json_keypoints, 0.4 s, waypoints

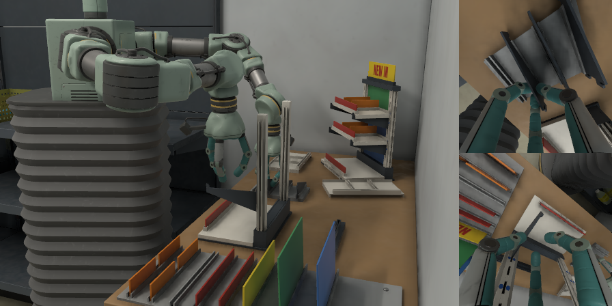R 385 -284 933, 3 8 -100, 29 95 8, 35, tips 0 -26 147, 22 13 146, -22 13 147. L 515 34 805, 0 0 -100, 94 -35 0, 8, tips 0 10 147, 11 -7 147, -12 -7 147. Base. Camera 394 -1348 1260, 0 97 -25, 100 0 0
{"right": {"points": [381.5, -293.1, 1052.8, 377.0, -310.1, 930.9, 393.1, -257.2, 935.6], "thumb": [0.0, -25.9, 146.9], "index": [21.8, 13.1, 146.3], "middle": [-22.1, 13.3, 146.7]}, "left": {"points": [514.7, 34.0, 924.7, 527.9, 29.2, 804.7, 501.5, 39.0, 804.7], "thumb": [0.0, 9.9, 147.3], "index": [10.7, -6.9, 147.0], "middle": [-11.5, -7.1, 146.9]}, "base": [0.0, 0.0, 0.000]}

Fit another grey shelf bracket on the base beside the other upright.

{"right": {"points": [361.1, -303.8, 1050.2, 373.5, -286.0, 929.0, 380.2, -235.2, 949.8], "thumb": [0.0, -25.7, 146.8], "index": [22.0, 13.0, 146.3], "middle": [-22.5, 13.3, 146.7]}, "left": {"points": [514.5, 34.1, 924.8, 525.7, 30.0, 804.9, 503.8, 38.2, 804.8], "thumb": [0.0, 8.8, 145.8], "index": [4.1, -2.0, 145.3], "middle": [-9.8, -5.4, 145.8]}, "base": [-0.1, 0.1, 0.000]}
